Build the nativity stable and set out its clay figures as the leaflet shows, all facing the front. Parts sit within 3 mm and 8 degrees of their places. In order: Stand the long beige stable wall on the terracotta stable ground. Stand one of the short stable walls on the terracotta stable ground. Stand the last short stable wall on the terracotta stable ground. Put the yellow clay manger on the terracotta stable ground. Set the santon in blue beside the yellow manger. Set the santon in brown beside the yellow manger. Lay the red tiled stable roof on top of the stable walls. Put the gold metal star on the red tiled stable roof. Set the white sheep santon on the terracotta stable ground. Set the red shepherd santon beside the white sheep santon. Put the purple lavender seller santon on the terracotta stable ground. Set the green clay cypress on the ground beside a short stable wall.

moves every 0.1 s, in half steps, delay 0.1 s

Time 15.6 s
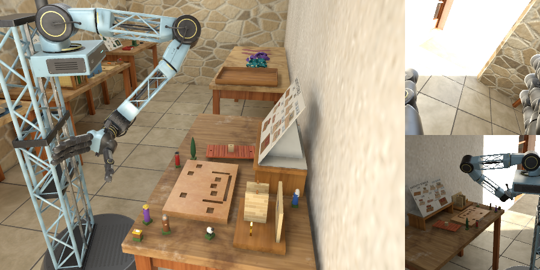C527 R402635458483513402410458510152t500408676i530590678m500590678r470590678e483547572

hold
R500498500
Re500500500
Re501502503
Re502502505
Re502502505
Re501504503
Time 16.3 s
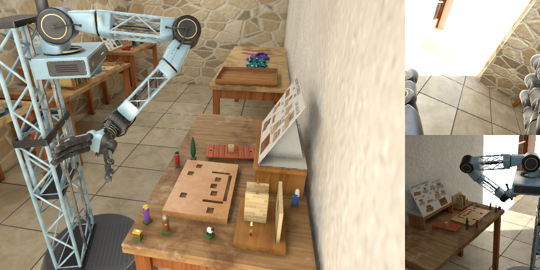C527 R401634458483513402410458510152t500408676i530590678m500590678r470590678e484547573

R500498500e502502505
Re502502505
Re499504502
Re500504504
Re499502504
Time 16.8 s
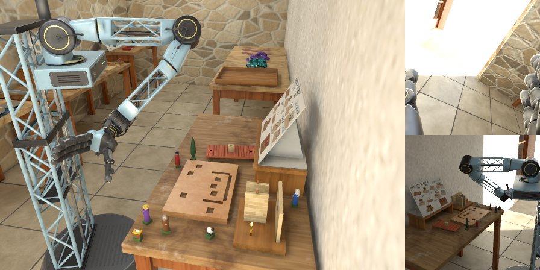C527 R401634458483513402410458510152t500408676i530590678m500590678r470590678e484548574

Re499504504
R500502500e499504504
Re497504503
Re497504503
hold
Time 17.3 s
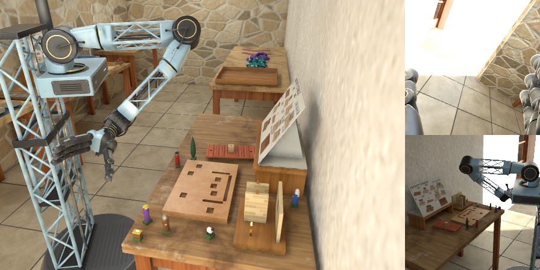C527 R401635458483513402410458510152t500408676i530590678m500590678r470590678e484548575

R501500498
hold
hold
hold
R521500501501510503500t500501500i500499500m500499500r500499500
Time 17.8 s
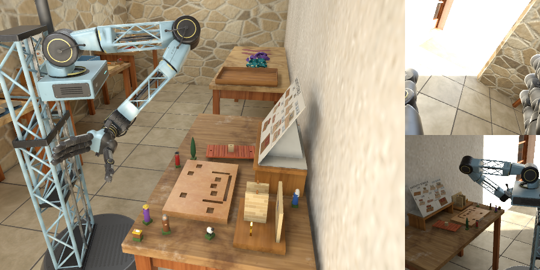C527 R402634458483513402410458510152t500408676i530590678m500590678r470590678e483548575

R544500501505520504500t500504500i500496500m500496500r500496500
R559500503509526503500t500507500i500492500m500492500r500492500e483416523
R561500501509528503500t500510500i500490500m500490500r500490500e483416506
R565498503511528504500t500510499i500490499m500490499r500490499e481408470
R566500499512530502500t500509499i500490499m500490499r500490499e481404435
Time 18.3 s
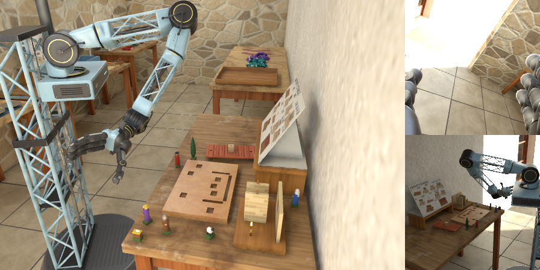C527 R412634459466517407414454523144t500415676i530582679m500582679r470582679e481532578

R567500497512534502500t500507500i500490500m500490500r500490500
R569500498512536502500t500507500i500489500m500489500r500489500
R575500498515540499500t500507500i500489500m500489500r500489500
R582498496518546498500t500507500i500488500m500488500r500488500
R587498496518552496500t500508499i500488500m500488500r500488500
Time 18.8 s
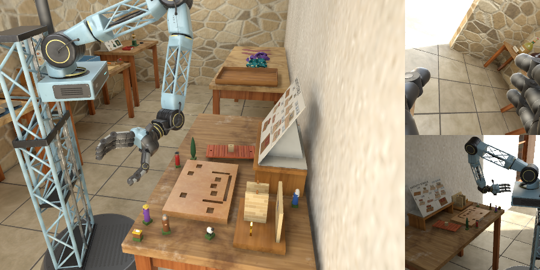C527 R430634459439526426426449543116t500426676i530566678m500566678r470566678e475510556

R591498495520556492500t500508499i500488500m500488500r500488500
R593498496519560488500t500509499i500488500m500488500r500488500
R591498495518562485500t500509500i500488500m500488500r500488500
R588500494517562483500t500510500i500488500m500488500r500488500
R586500493514562480500t500511500i500488500m500488500r500488500
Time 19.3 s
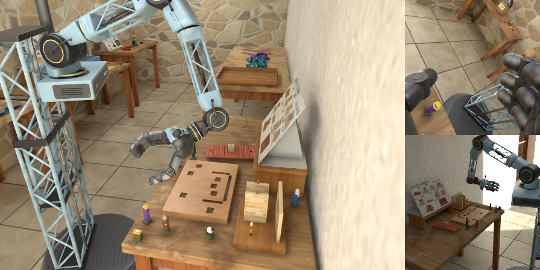C527 R457634460413544477453444568085t500438676i530547678m500547678r470547678e468511520

R583498495510564478500t500511500i500488500m500488500r500488500
R581498496506564477500t500511500i500488500m500488500r500488500
R578500497503564475500t500511500i500488500m500488500r500488500
R575500498498564476500t500512500i500488500m500488500r500488500
R573500497496564477500t500512500i500495500m500495500r500495500
